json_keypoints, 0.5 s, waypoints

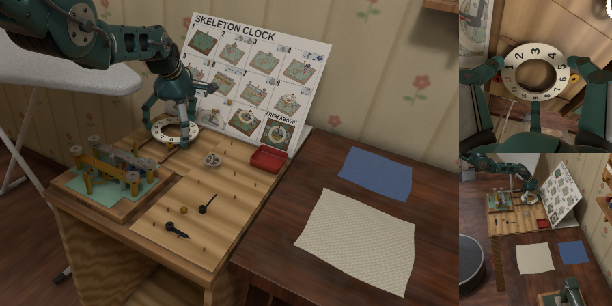R 574 281 795, 0 0 -100, -96 -29 0, 114, tips 0 -66 153, 57 33 153, -56 32 153. Base. Camera 169 -356 1263, 56 59 -58, 76 -64 9
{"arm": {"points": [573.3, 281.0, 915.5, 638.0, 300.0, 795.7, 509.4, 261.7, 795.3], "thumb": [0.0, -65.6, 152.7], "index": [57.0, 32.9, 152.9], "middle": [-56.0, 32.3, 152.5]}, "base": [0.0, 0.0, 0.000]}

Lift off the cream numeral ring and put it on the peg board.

{"arm": {"points": [573.1, 280.9, 905.8, 630.3, 298.6, 785.9, 515.9, 264.6, 785.7], "thumb": [0.0, -59.5, 153.8], "index": [46.5, 26.8, 153.6], "middle": [-44.5, 26.2, 153.3]}, "base": [-0.1, 0.0, 0.000]}
